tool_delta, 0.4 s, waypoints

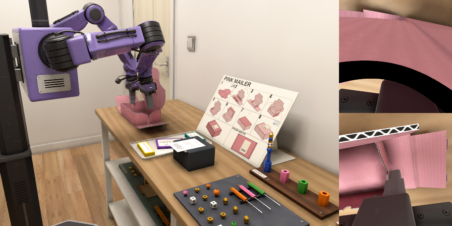R -94 368 1289, 15 99 8, 46 0 -89, 0. L -214 404 1512, 0 100 0, 46 0 -89, 0. Base. Camera 474, 0 30 95, 100 0 0

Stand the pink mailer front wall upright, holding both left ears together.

R503514503499499500540 L502500505500500500500 B500500500
